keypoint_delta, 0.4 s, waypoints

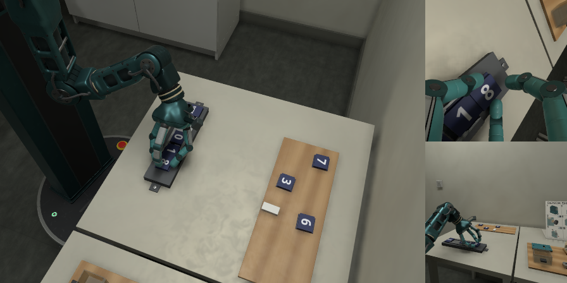R -124 813 530, -24 72 -65, -94 -34 -3, 34, tips 0 -27 152, 19 11 151, -23 13 153. Camera 1606, 0 81 59, 100 0 0

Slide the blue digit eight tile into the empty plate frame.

R500504502486494500515504501t500504499i500500500m505498498
